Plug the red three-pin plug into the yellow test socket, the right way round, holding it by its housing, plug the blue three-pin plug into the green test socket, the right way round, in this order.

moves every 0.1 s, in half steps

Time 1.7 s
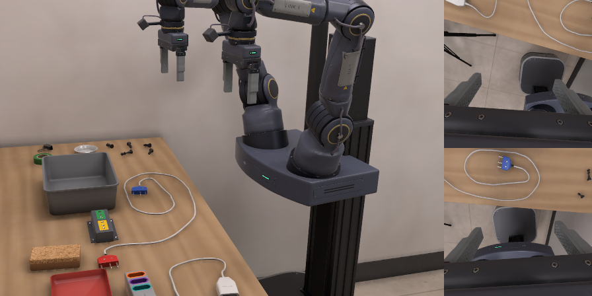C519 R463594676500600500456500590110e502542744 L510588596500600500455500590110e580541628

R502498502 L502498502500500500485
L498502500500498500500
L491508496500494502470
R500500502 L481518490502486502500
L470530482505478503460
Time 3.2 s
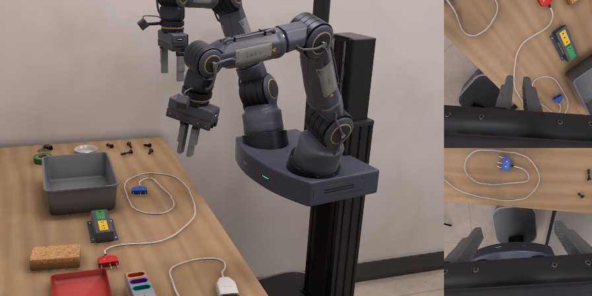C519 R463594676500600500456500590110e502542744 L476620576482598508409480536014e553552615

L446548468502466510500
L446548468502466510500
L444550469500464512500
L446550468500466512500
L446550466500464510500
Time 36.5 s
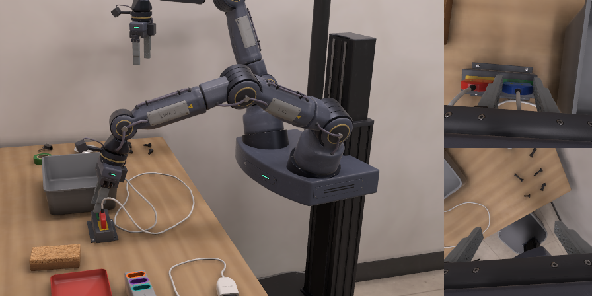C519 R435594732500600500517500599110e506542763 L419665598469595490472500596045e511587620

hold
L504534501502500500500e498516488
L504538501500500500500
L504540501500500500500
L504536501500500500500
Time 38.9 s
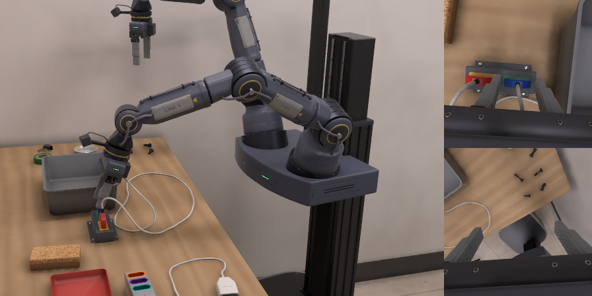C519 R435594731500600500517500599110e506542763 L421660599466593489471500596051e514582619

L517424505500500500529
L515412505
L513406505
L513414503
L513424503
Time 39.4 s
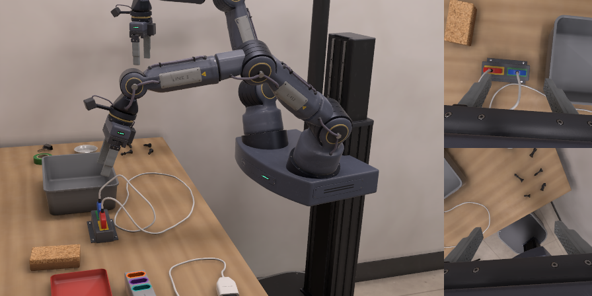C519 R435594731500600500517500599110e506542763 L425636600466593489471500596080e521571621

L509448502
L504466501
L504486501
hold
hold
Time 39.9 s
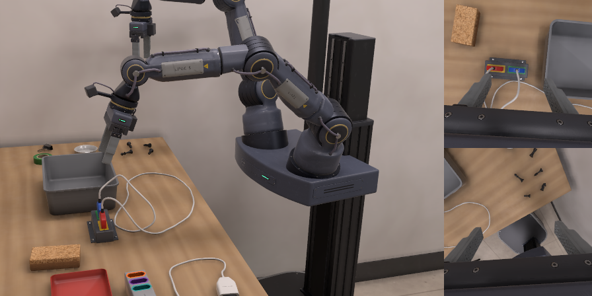C519 R435594731500600500517500599110e506542763 L425630600466593489472500596080e522569622

hold
hold
hold
hold
hold
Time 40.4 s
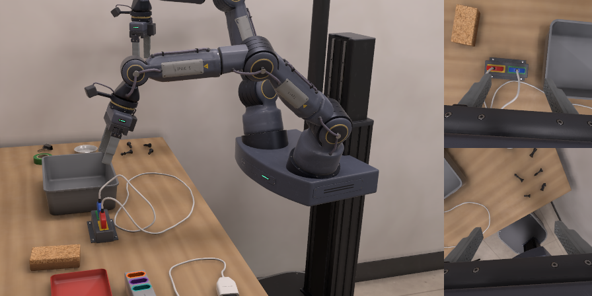C519 R435594731500600500517500599110e506542763 L425630600466593489471500596080e522569622

done
